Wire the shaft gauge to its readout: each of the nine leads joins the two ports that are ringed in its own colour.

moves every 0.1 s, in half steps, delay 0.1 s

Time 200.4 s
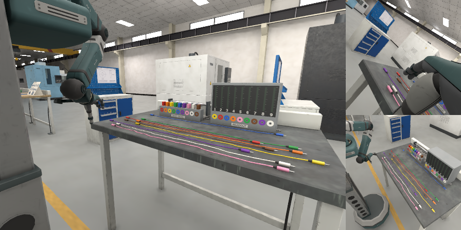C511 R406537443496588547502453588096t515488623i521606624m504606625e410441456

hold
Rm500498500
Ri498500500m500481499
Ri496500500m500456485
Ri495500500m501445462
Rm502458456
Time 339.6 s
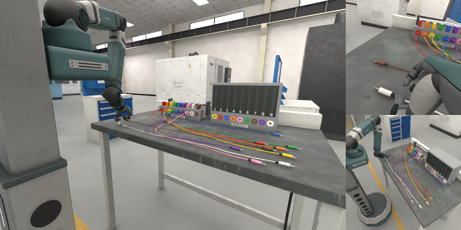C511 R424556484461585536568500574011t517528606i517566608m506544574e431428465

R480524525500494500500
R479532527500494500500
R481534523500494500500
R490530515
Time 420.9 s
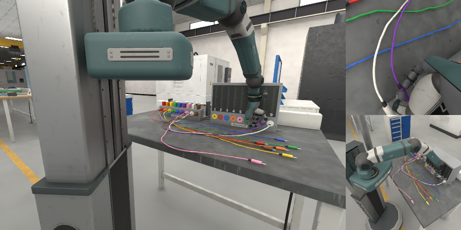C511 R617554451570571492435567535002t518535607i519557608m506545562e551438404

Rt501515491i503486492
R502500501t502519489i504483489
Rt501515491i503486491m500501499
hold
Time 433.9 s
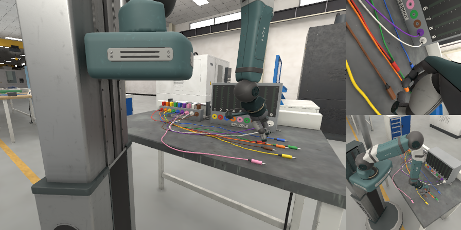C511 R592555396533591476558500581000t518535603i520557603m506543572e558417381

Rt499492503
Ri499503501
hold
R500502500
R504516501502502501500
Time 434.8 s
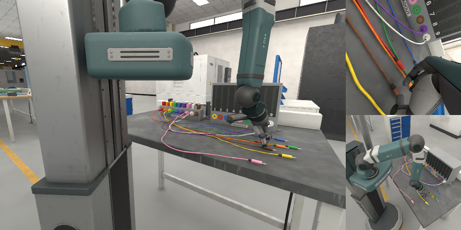C511 R593561396531592477560500580011t517528606i518566608m506543574e561422382

R502520501t500505500i500495500
R500512500
hold
Ri500496501
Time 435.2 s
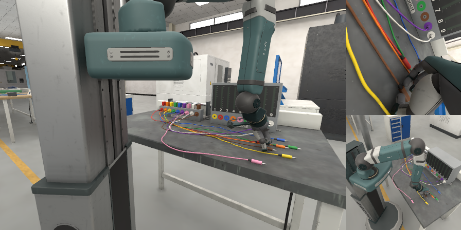C511 R594565396531592477560500580007t517531606i518562607m506543574e562427383

Ri500496501
Rt500502500
Rt500503500i500496501
Rt501503500
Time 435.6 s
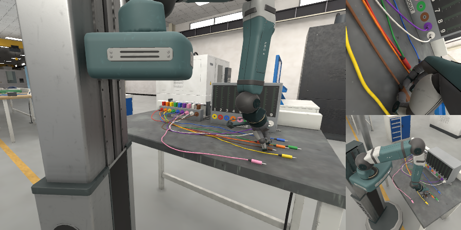C511 R594565397531592477560500580003t517533606i518559607m506543574e562427383

Rt501500499i500499500
Rt501503498i500497498m500500498
Rt501507496i501493496m500500497
Rt501508496i501492497m500500497
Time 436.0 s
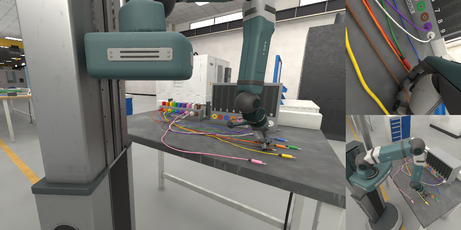C511 R594565397531592477560500580001t517534606i518558607m506543573e562427383

R498492496t501508496m500500497
R498480496m500500497
R501476498t501508497m500500497
R500478500t501504499i501496498m500500497
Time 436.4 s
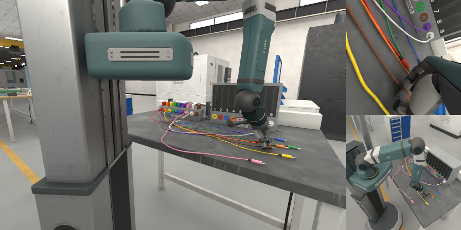C511 R593563396531592477560500580000t517535605i518557607m506543569e561425382

Rt501503499m500500497
R500496500m500500497
Rm500500497
Rm500501498
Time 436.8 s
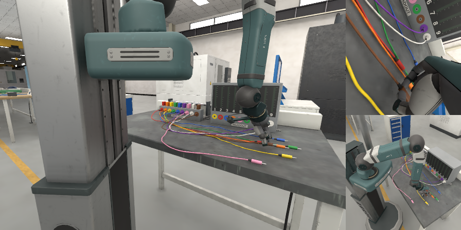C511 R593560396531592477560500580000t518535606i519557607m506543566e560422382

R500496500
R500478500
R500460503497496500500m500501499
R499456512490488500500
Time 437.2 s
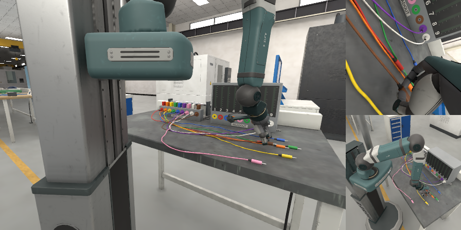C511 R593558396531592477560500580001t518535606i519557607m506544564e560420382

R500462522484478501500
R501470527482474502500
R502478528480472501500
R502484528480470501500
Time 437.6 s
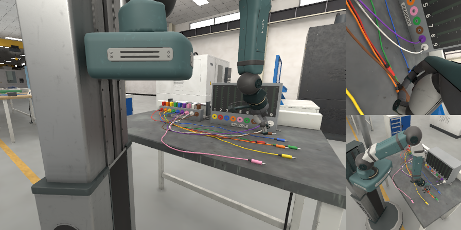C511 R594550400534590472548509587001t518535606i519557607m506545563e554411382

R501488530482470502500
R500490532482472502500
R498492530482470502500
R498496530483470500500
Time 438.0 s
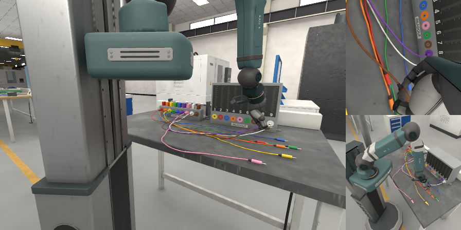C511 R594547406540585467528523593001t518535606i519557607m506545563e551408385

R500498532483470500500
R499498533483470500500
R499498533484470501500
R498500530484470501500
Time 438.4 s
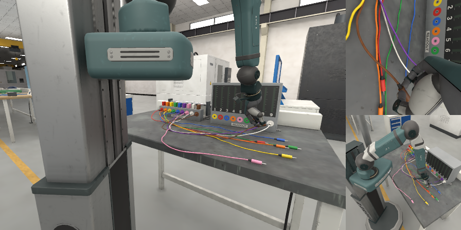C511 R594546413548581466506536593001t518535606i519557607m506545563e548407389

R500500532484470501500
R500500532484468501500t500503499
R498500530484468501500t500504499
R497498532484468501500t500503499
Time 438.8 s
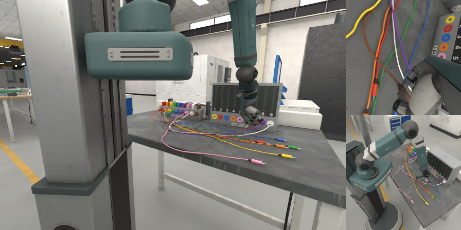C511 R595546420556577468484547587001t518535606i519557607m506545563e547408392

R499498533486468502500
R500498532487470501500t500504498
R500500532487468501500
R502502533486468502500
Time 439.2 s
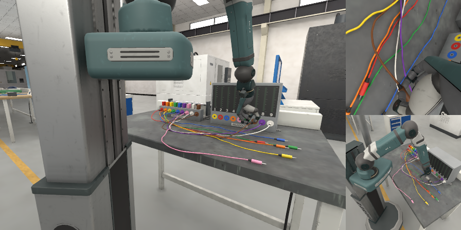C511 R595545427562574474464557574001t518535606i519557607m506545563e545410396

R505504535486468502500
R512508542487468501500t500505498i501495497
R521516551489470502500t500506497i501494496
R532526559489474502500t500507497i501493496
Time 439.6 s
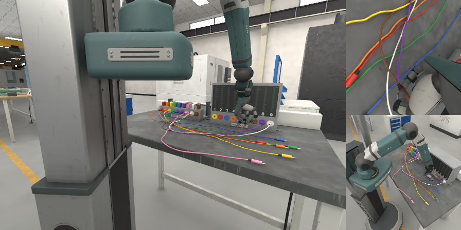C511 R596546436567572482447563556001t517535606i519557607m506545563e544414400

R540532562492478501500t501508496i502492495
R540526555494484501500t501509496i502491495
R534516546497490500500
R525508534i501490495
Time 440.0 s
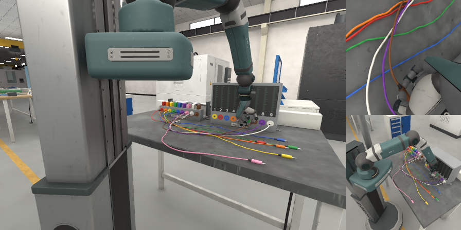C511 R604552449568572489437566542001t517535606i520557607m506545563e547428405

R517504524
R510502514501498498500t501508497i501492496
Rt500504498i499495497
Ri499496497
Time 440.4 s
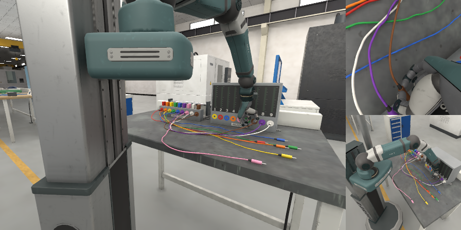C511 R608554455568572490436566540000t517535606i520557608m506545563e547435406

hold
hold
R500500503t501504499
R502498504500502500500
